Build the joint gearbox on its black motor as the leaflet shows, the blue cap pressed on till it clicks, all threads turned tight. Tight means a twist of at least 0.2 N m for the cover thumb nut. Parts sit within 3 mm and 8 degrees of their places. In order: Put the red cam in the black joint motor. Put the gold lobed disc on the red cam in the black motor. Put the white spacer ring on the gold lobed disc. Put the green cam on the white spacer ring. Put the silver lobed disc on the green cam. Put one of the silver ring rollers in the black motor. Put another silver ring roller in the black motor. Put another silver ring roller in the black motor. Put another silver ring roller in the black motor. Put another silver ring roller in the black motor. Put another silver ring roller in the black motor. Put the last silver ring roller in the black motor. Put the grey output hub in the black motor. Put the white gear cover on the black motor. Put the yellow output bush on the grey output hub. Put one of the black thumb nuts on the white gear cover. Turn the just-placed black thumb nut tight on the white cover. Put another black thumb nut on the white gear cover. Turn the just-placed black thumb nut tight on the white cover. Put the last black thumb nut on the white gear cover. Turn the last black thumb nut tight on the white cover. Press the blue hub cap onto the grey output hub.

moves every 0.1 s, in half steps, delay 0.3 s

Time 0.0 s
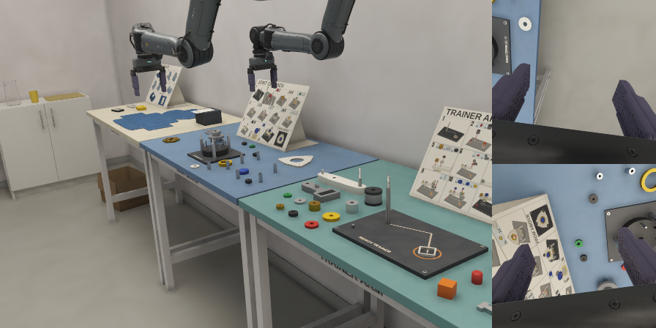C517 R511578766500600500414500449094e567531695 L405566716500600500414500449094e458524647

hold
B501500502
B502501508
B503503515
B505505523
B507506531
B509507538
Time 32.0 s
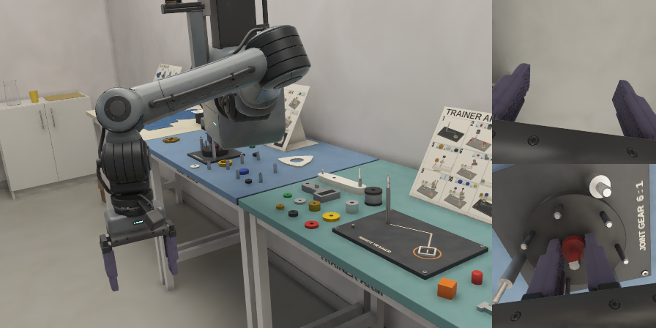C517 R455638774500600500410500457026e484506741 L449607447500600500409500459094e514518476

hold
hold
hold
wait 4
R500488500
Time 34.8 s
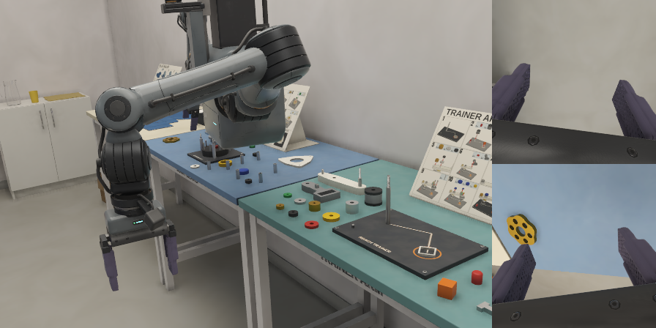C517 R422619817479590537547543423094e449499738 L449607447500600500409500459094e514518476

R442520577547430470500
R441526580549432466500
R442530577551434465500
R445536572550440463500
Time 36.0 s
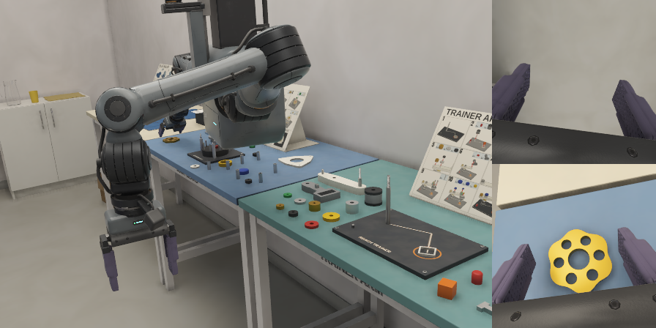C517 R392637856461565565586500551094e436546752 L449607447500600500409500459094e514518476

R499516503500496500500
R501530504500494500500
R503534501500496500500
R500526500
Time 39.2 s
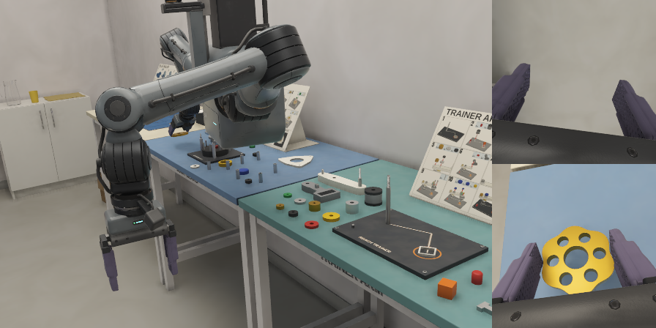C517 R408631830459564565584500554077e428523744 L449607447500600500409500459094e514518476

R510534486
R502528496
R500524500
R500520500
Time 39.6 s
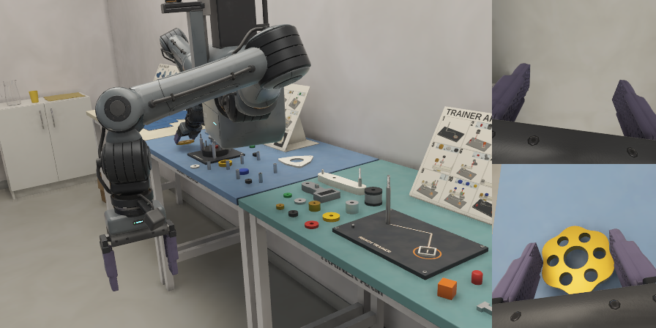C517 R415638819459564565584500554077e428523744 L449607447500600500409500459094e514518476

R500514500
hold
hold
hold
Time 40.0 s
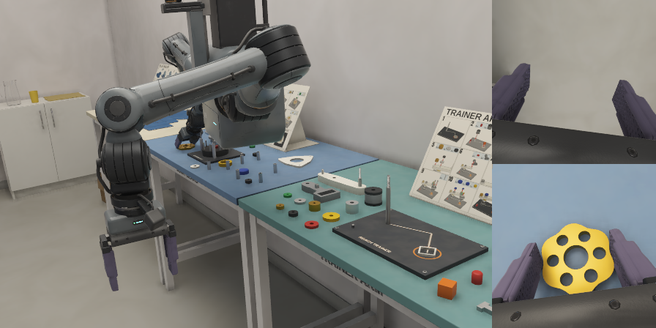C517 R415643818458564565584500554077e429528746 L449607447500600500409500459094e514518476

R502508499500502500513
hold
R502508499499500498500
hold
hold
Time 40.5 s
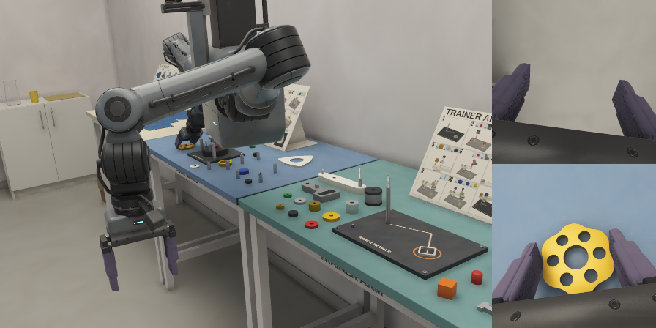C517 R415643819458564565584500554076e429528746 L449607447500600500409500459094e514518476

hold
R498488501
R499470498494502499500
R501468497479508495505
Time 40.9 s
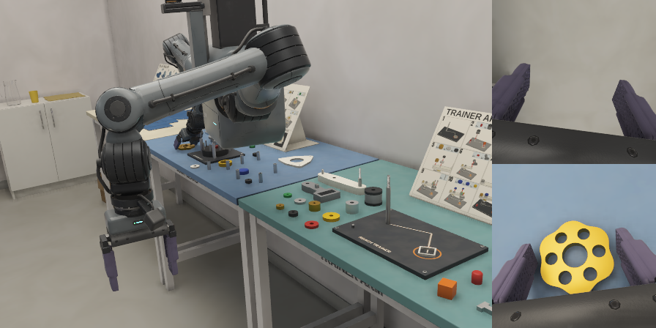C517 R415644818459564565584500554089e430528747 L449607447500600500409500459094e514518476

R499484496455514488500
R503498493439522482500
R505502489435528477500
R506504488438528475500
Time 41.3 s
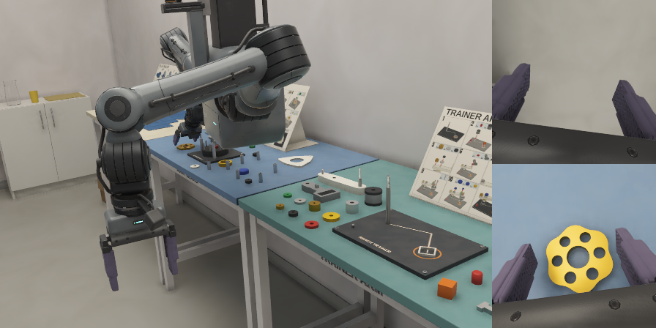C517 R415640818461569561586502551089e428523744 L449607447500600500409500459094e514518476

R505504489446526474500
R505504489454522476500
R505502489464520479500
R503502491475514485500
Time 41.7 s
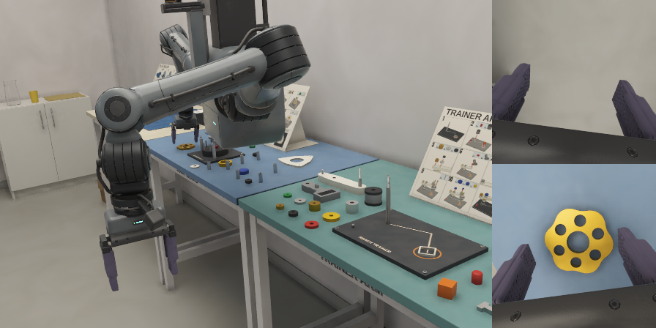C517 R416640816486596523596507528094e428520743 L449607447500600500409500459094e514518476

hold
hold
hold
R500514500
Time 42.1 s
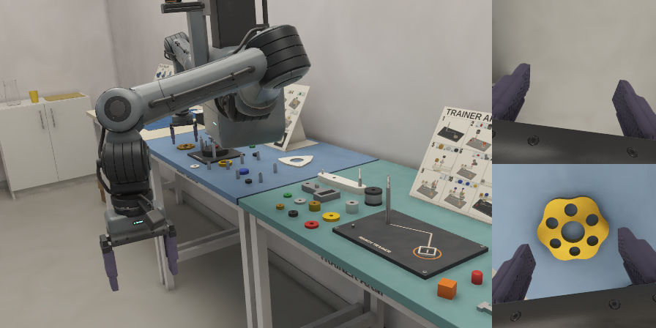C517 R417640814500600500599500515094e431527747 L449607447500600500409500459094e514518476

R500528500
R502532499
R501526502
R501516502498500501500
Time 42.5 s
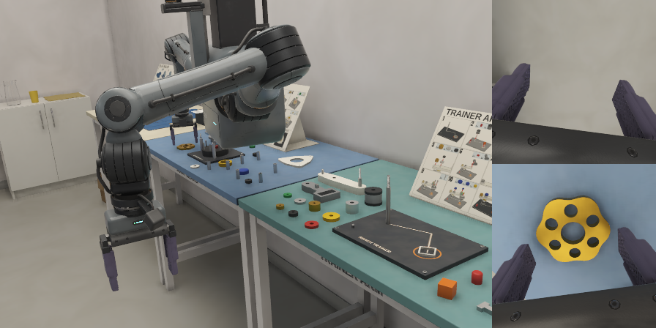C517 R417642814500600500599500515094e431528747 L449607447500600500409500459094e514518476

hold
R500500500500500500500
R499500498500500500460
R499500498500500500460
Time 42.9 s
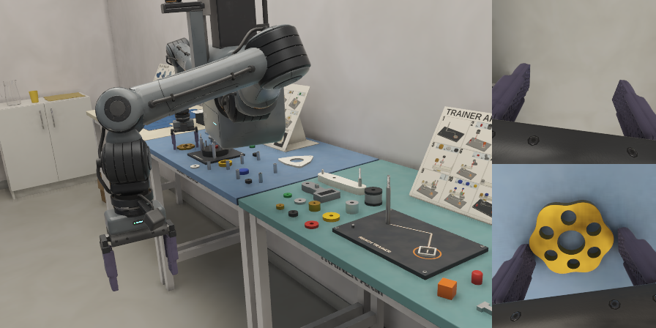C517 R417647814500600499599500515094e432533749 L449607447500600500409500459094e514518476

R500500500500500500460
R500500500500500500460
R500500500500500500490
R500500500500500500490
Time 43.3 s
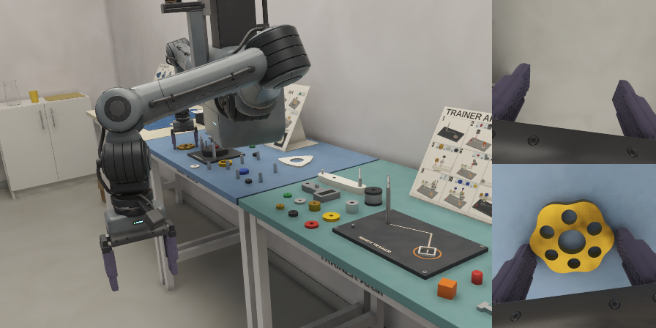C517 R417647814500600500599500515085e432533749 L449607447500600500409500459094e514518476

R500500500500500500490
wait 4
R500474500
R505446497500502500500
R517430483502508499500e489432474
R533426463500514500500e489420466
R545430449500520500500
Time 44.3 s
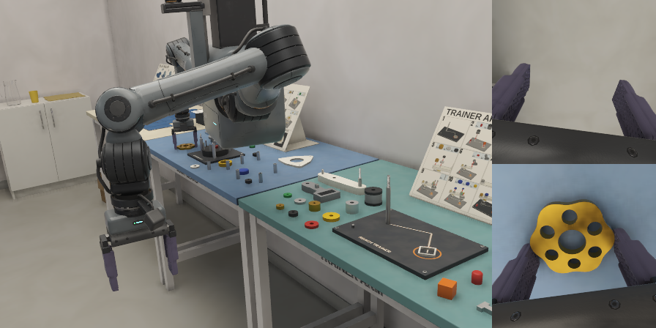C517 R417647814500600499599500515085e432531748 L449607447500600500409500459094e514518476

R554438441500522500500
R558446436499524498500
R558450433497526499500
R561456431497526499500
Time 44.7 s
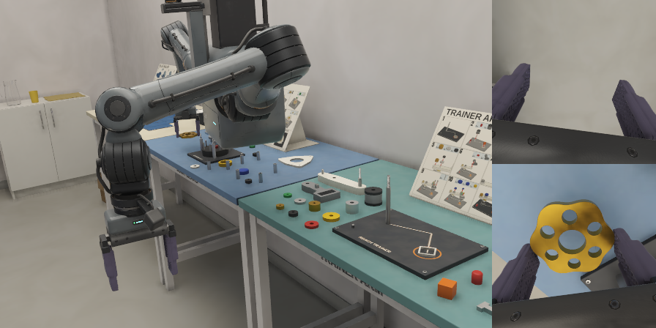C517 R423630806500600500600500505085e430514741 L449607447500600500409500459094e514518476

R565464428500528500500
R566476427500528500500e507456461
R564492427499528498500
R556516437499524498500
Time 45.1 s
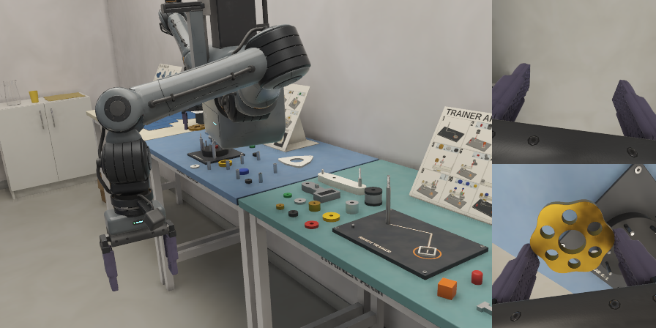C517 R436619792500600500599500486085e432498732 L449607447500600500409500459094e514518476

R543538450500518500500
R528554471499512498500
R511560488
R502554496
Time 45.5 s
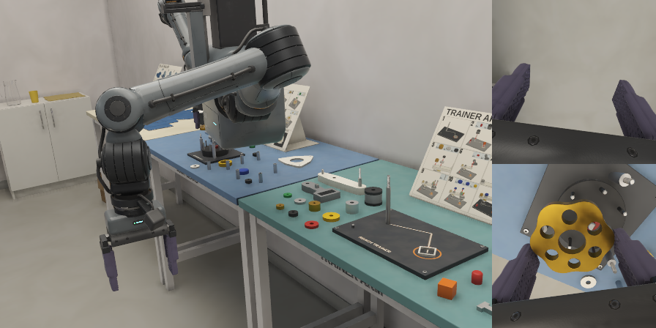C517 R450618776500600500594500466085e434491726 L449607447500600500409500459094e514518476

R500540500
R501520502
hold
hold
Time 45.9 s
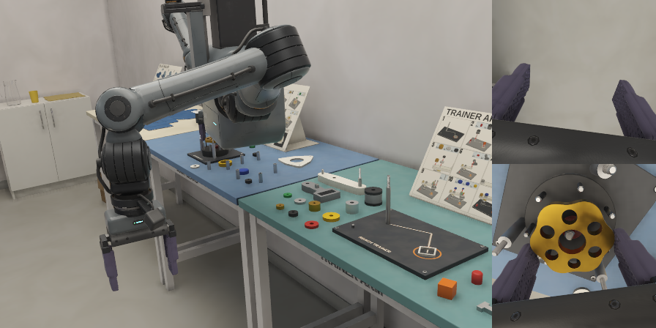C517 R454629772500600499592499461085e435498732 L449607447500600500409500459094e514518476

R498498501
hold
R499502503492502496500
R498506504485502493500
R498506504489500495500
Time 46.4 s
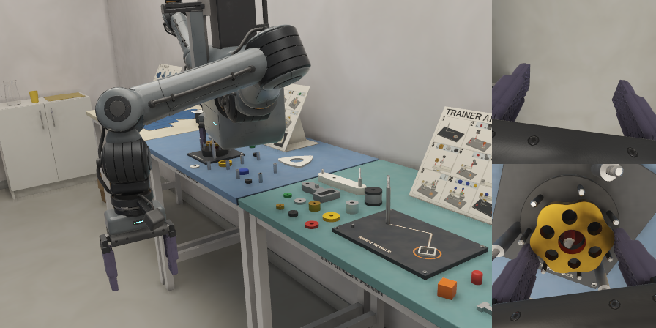C517 R454634772500600499592499461085e435500734 L449607447500600500409500459094e514518476

R498504501496500498500
R501502497
R502500496
R502498496
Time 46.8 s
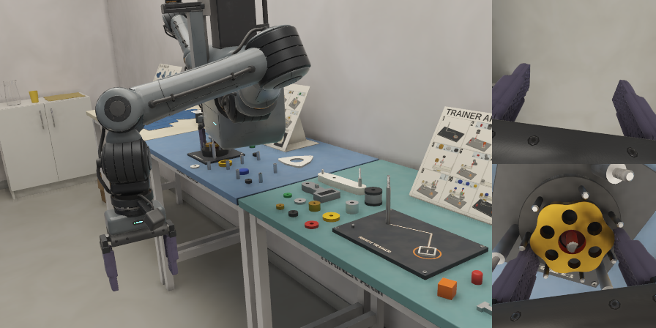C517 R453635772504600492592493461085e434502736 L449607447500600500409500459094e514518476

R503498498
R502500499504500502500
R502502499505500504500
R500502500508500504500
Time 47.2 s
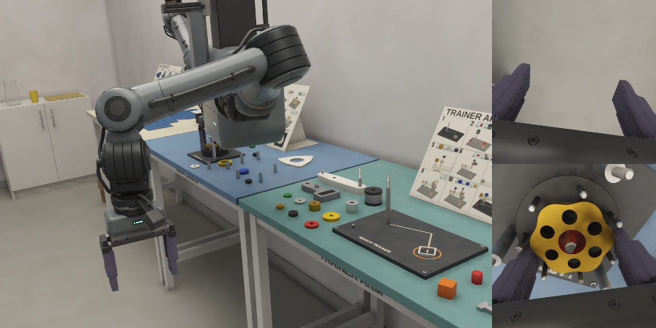C517 R454636772504600492592493461085e434502736 L449607447500600500409500459094e514518476

R500502500511500505500
hold
R500498500501500502500
hold
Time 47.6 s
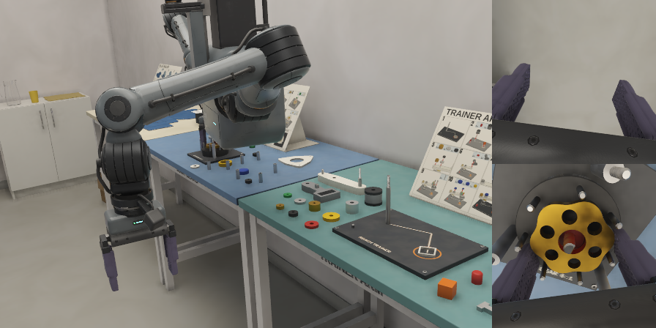C517 R454636772501600496592497460085e435502736 L449607447500600500409500459094e514518476

hold
R498502501502500499500
R499506503
R501508502
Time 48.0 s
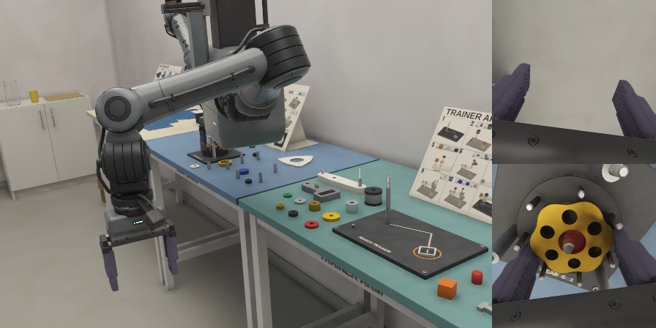C517 R454636772500600499592500460085e435502736 L449607447500600500409500459094e514518476

R500506500
hold
hold
R500502500500500500510
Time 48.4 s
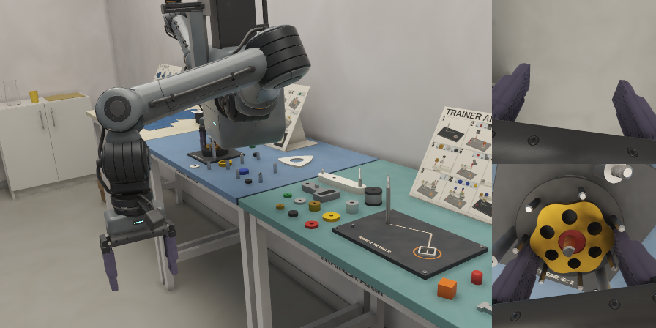C517 R454638772500600500592500460085e435503737 L449607447500600500409500459094e514518476

R500502500500500500507
hold
hold
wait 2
R498496501
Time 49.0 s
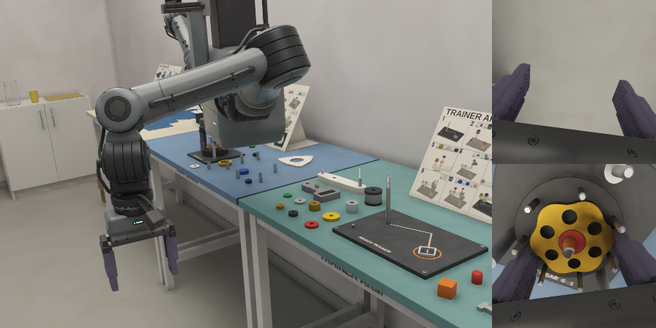C517 R454638772500600500592500460085e435503737 L449607447500600500409500459094e514518476

R500482500
R500462500e492476479
R500440500e490462465
R500424500
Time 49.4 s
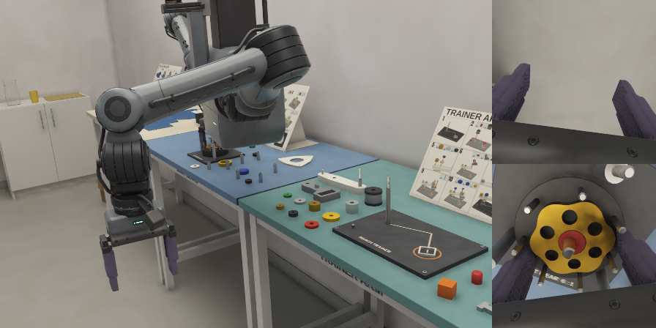C517 R454638772500600500592500460092e435503737 L449607447500600500409500459094e514518476

R500430500
R500444500
R500468500
hold
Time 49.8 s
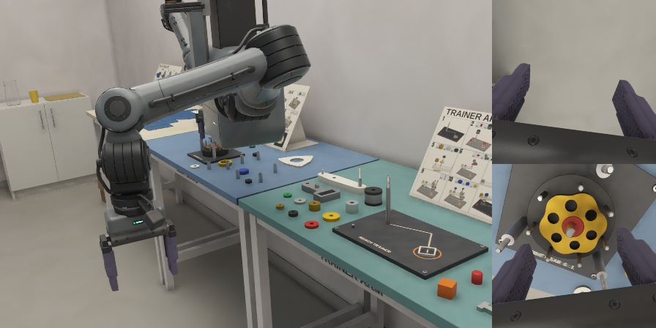C517 R454628772500600500592500460092e434495729 L449607447500600500409500459094e514518476

hold
B499500500
R500500500 B492504499
B479511498
B466518498
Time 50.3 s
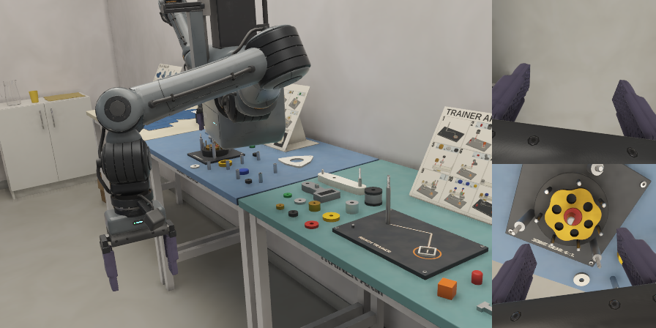C517 R454618772500600500592500460092e434490725 L449607447500600500409500459094e514518476

B457523497
B453525497
B456524497
B464520497
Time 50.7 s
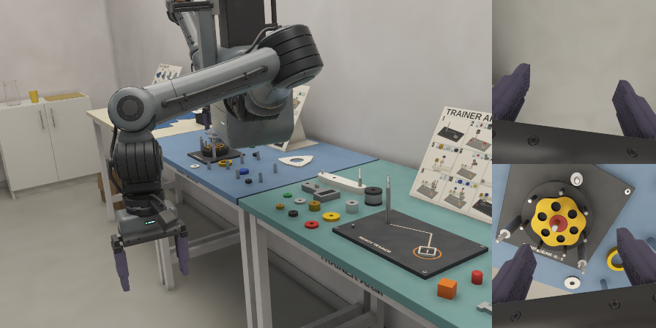C517 R463618770500600500592500460092e444490723 L457607445500600500409500459094e522518474

B475513498
B489505499
hold
hold
